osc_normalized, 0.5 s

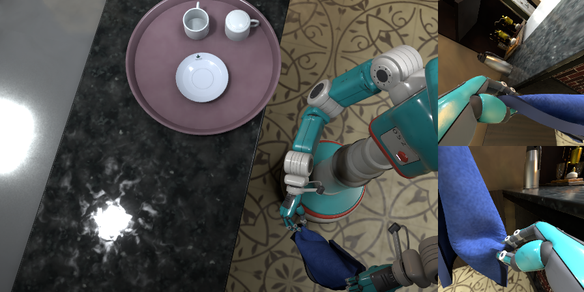R 368 43 958, -1 87 -50, 99 9 14, 5, tips 10 20 82, 14 35 83, 3 36 82, -8 29 81, -19 31 72. L 378 151 1209, 27 3 -96, -95 16 -26, 2, tips 9 -28 81, 13 -39 83, 2 -39 83, -8 -33 80, -19 -35 72. Camera 544 -55 1995, -11 -18 -98, -85 52 0

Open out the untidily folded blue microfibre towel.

[0.000, 0.000, 0.000, 0.000, 0.000, 0.000, -0.21, -0.006, -0.181, 0.037, 0.005, 0.172, 0.021, -0.001, 0.129, 0.012, -0.001, 0.140, 0.001, 0.002, 0.144, -0.005, 0.000, 0.000, 0.000, 0.000, 0.000, 0.000, 1.00, 0.000, 0.000, 0.000, 0.000, 0.000, 0.000, 0.000, 0.000, 0.000, 0.000, 0.000, 0.000, 0.000, 0.000, 0.000]
